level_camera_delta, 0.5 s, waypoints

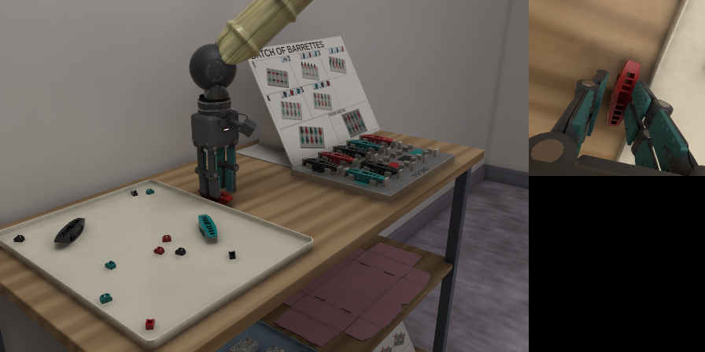R -97 375 946, 0 100 0, -66 0 -75, 31. Base. Camera 411, 0 35 93, 100 1 0

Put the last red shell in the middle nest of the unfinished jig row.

R502501504500500500500 B500500500
